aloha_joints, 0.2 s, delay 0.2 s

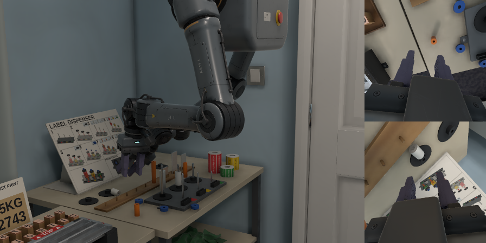R joints 26 16 -85 79 22 -48 -81, 464 23 879, 67 18 -72, 30 82 49, 41. L joints -24 9 -13 119 -11 -85 -4, 305 183 939, 14 0 -99, -50 -86 -7, 40. Torso joints 632. Base. Camera -547 1247 1347, 52 -84 -18, -85 -52 -2
[-0.418, 0.159, -0.224, 2.074, -0.193, -1.492, -0.063, 0.43, 0.448, 0.283, -1.481, 1.371, 0.392, -0.833, -1.421, 0.44, 0.632, 0.000, 0.000, 0.000]

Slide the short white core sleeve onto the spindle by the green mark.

[-0.419, 0.157, -0.223, 2.074, -0.193, -1.492, -0.064, 0.43, 0.594, 0.045, -1.710, 1.010, 0.353, -0.966, -1.678, 0.44, 0.632, 0.000, 0.000, 0.000]
